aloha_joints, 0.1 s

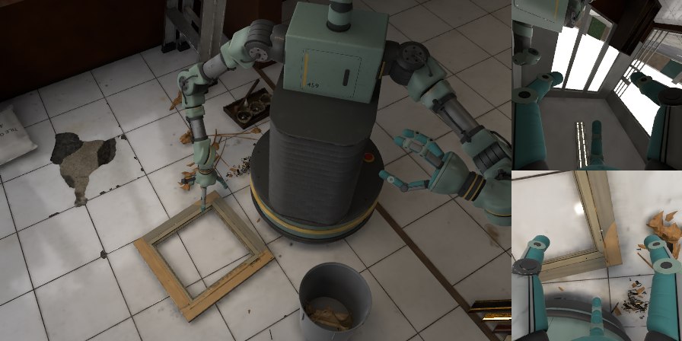R joints -12 50 -45 82 -162 45 16, 175 -426 137, 6 -5 -100, -99 -14 -6, 142, tips 0 -82 147, 71 41 147, -71 41 147. L joints 69 48 -36 82 -55 107 54, 447 198 933, -33 -94 4, 53 -22 -82, 110, tips 0 63 147, 54 -31 147, -54 -31 147. Torso joints 24. Camera 1131 64 1713, -57 -16 -81, -26 97 -1
[1.206, 0.834, -0.630, 1.425, -0.966, 1.864, 0.951, 0.77, 0.000, 0.063, 0.147, 0.054, -0.031, 0.147, -0.054, -0.031, 0.147, -0.206, 0.875, -0.780, 1.426, -2.823, 0.791, 0.281, 1.00, 0.000, -0.082, 0.147, 0.071, 0.041, 0.147, -0.071, 0.041, 0.147, 0.024]

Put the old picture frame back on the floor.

[1.206, 0.834, -0.630, 1.425, -0.966, 1.864, 0.951, 0.78, 0.000, 0.063, 0.147, 0.055, -0.031, 0.147, -0.055, -0.031, 0.147, -0.165, 0.995, -0.769, 1.586, -2.707, 0.863, 0.244, 1.00, 0.000, -0.082, 0.147, 0.071, 0.041, 0.147, -0.071, 0.041, 0.147, 0.024]
